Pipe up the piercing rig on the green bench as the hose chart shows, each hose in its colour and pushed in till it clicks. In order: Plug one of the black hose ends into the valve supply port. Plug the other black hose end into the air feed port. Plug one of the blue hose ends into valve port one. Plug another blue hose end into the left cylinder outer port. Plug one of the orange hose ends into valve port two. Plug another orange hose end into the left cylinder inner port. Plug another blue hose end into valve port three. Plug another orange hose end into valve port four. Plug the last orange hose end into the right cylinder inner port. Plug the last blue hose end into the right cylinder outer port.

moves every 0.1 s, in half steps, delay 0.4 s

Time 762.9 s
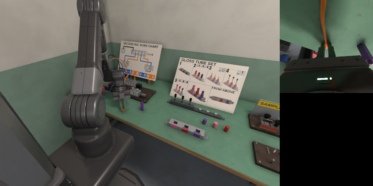C533 R469638413510590458597500523011e448497415

R509464554530496558500
R503466556541494554500
R497464556551494545500
R493462555558494538500
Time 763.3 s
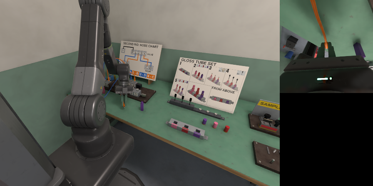C533 R471629419485593465594524525011e459490407

R491460555562496534500
R495462554564496530500
R501460556566498526500
R516460561569500522500
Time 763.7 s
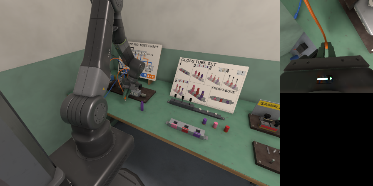C533 R471622430456589491581543539011e469488401

R530460564569502514500
R548468565564506504500
R558478561558508496500
R549502545544508493500
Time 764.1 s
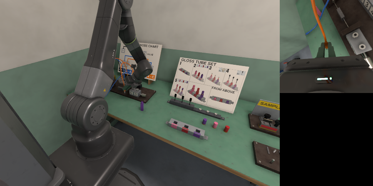C533 R471613445437569535570533563011e481487395

R532524530528506494500
R513530513514502497500
R502524502504500500500
R498512498
